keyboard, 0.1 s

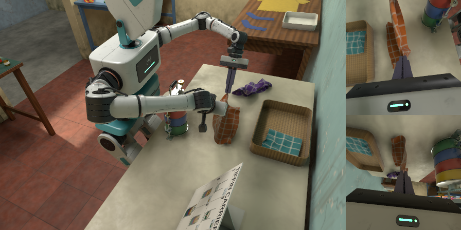R 136 661 761, 30 71 64, -91 0 42, 2. L 234 733 990, -20 87 -45, -91 1 42, 2. Base. Camera 855, -4 66 75, 100 6 0

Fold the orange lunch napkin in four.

R> a9 f11 w4 x1 L> a8 f10 w3 x2
